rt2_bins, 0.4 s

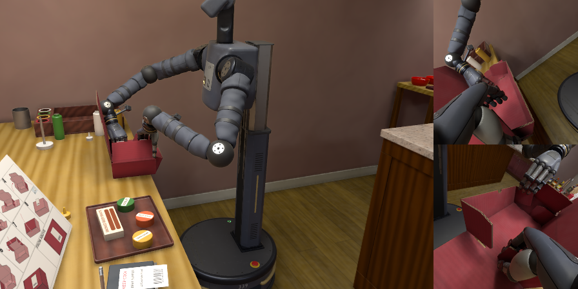R 487 -139 797, -13 -1 -99, -28 96 2, 0, tips 16 37 124, 21 53 126, 4 51 124, -12 47 121, -27 49 109. L 385 89 880, 1 -5 -100, -8 100 -5, 74, tips 15 -1 124, 21 -90 125, 4 -90 125, -13 -90 122, -27 -90 109. Base. Camera 554 1522 1480, -28 -88 -37, -96 29 2

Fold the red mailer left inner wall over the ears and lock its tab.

0 128 128 128 128 128 128 255 128 128 128 128 128 128 128 128 128 128 128 128 128 128 128 128 128 129 126 128 126 51 128 131 129 128 124 128 128 125 128 128 124 128 129 125 127 128 128 128
